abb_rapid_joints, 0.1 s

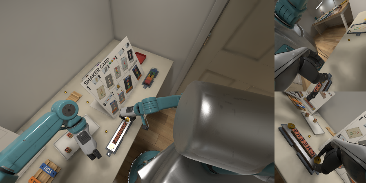R joints 47 16 -63 122 25 -88 34, 392 30 845, 0 0 -100, 74 68 0, 15, tips 13 26 124, 17 68 126, 7 44 70. L joints 103 54 -99 115 126 -99 -107, 325 243 943, -5 3 -100, 98 18 -4, 34, tips 15 -22 124, 24 -71 125, 6 -71 125. Torso joints 256. Base. Camera 168 146 1528, 43 -33 -84, -55 -83 4
T_ROB_R: MoveAbsJ [47.1,16.4,-63.0,122.4,24.6,-88.2,34.1], vmax, fine, tool0;
T_ROB_R: g_MoveTo 15.3;
T_ROB_R: Set_thumb [13.4,25.7,124.1];
T_ROB_R: Set_index [16.7,68.0,125.7];
T_ROB_R: Set_middle [6.7,44.0,70.5];
T_ROB_L: MoveAbsJ [103.5,54.1,-98.9,115.2,126.3,-98.6,-107.4], vmax, fine, tool0;
T_ROB_L: g_MoveTo 33.6;
T_ROB_L: Set_thumb [15.1,-22.3,123.8];
T_ROB_L: Set_index [23.6,-70.7,125.4];
T_ROB_L: Set_middle [6.4,-71.2,125.0];
Set_torso [256.4];
Set_base [0.0,0.0,0.0];

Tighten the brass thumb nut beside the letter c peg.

T_ROB_R: g_MoveTo 8.7;
T_ROB_R: Set_thumb [-0.6,31.7,124.1];
T_ROB_R: Set_index [30.7,63.0,125.7];
T_ROB_L: g_MoveTo 33.7;
T_ROB_L: Set_thumb [15.2,-22.1,123.9];
T_ROB_L: Set_middle [6.2,-72.0,125.1];
Set_base [0.0,-0.1,0.0];
